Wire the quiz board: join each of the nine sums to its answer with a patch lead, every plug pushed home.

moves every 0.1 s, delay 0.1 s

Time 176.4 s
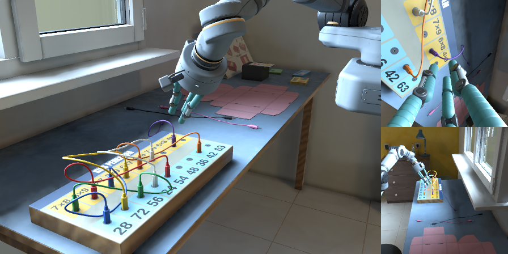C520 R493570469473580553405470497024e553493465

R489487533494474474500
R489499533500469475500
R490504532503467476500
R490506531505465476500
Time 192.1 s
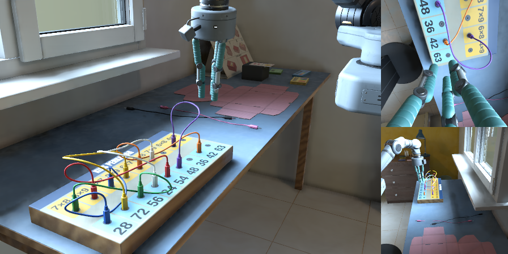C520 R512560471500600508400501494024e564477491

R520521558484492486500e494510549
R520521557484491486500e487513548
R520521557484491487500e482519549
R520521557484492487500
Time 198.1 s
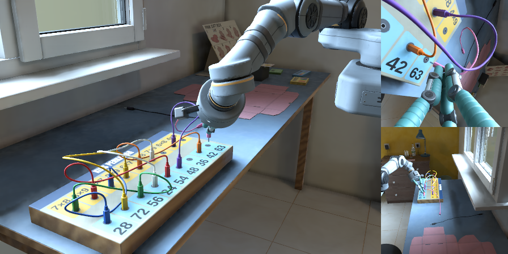C520 R512584476491562578414455525006e554513458

hold
hold
hold
R499501497500500501500
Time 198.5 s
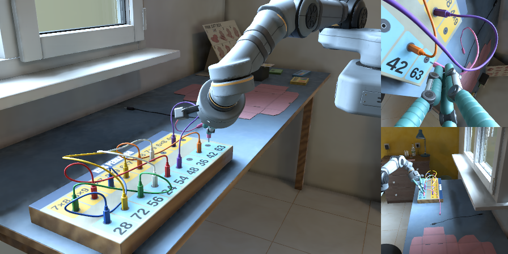C520 R512585476491562578414456525006e554513458

R498503494500500502500
R499504496
R500504501500499501500
R501503503
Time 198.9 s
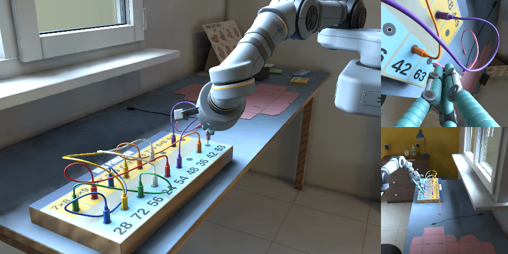C520 R512586474490562578415454525006e554514457

R502503503
R500504501
R499505500
hold
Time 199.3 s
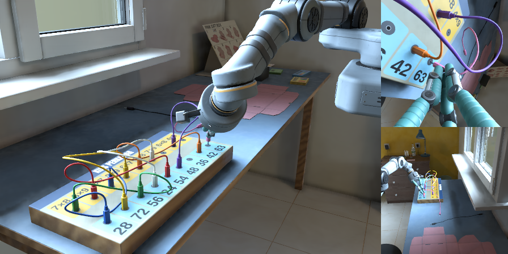C520 R512587475489562578415454525006e555515458

hold
hold
R500504500
R500506500500500499500
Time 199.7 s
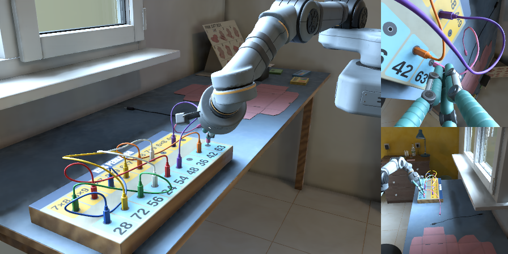C520 R512588475489562578415454525006e555515458

R500508500
R500509500
R500508500
R500506501499501499500
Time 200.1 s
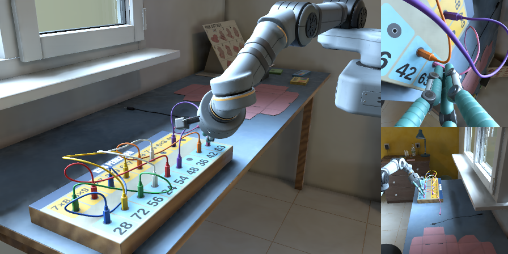C520 R512590475489561578415454524006e554517457

hold
hold
R500503500498500500500
R500500500498500501518
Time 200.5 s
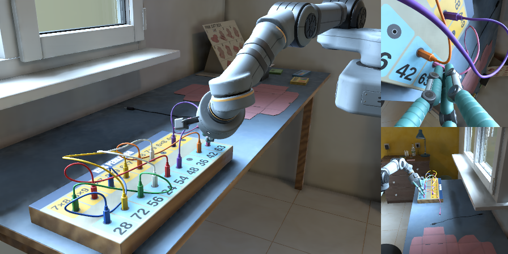C520 R512590475490561578415454525006e553518457

R500499500
hold
hold
hold
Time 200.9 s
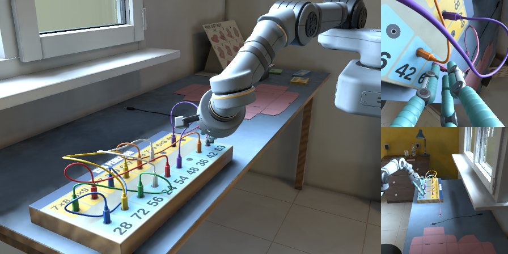C520 R512590475489562578415454526022e554517458

hold
R500499498
R501494492
R502486485499499500500
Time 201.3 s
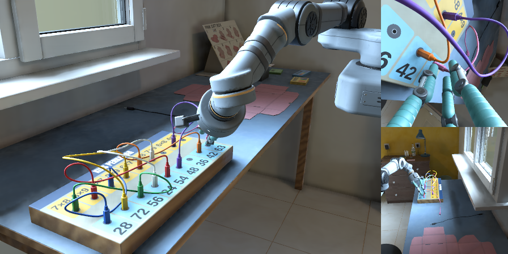C520 R512589474489562577415454526024e554517458

R503470482493499499500
R503455484485499497500
R502448494478495491500
R499451504475489486500e514446545
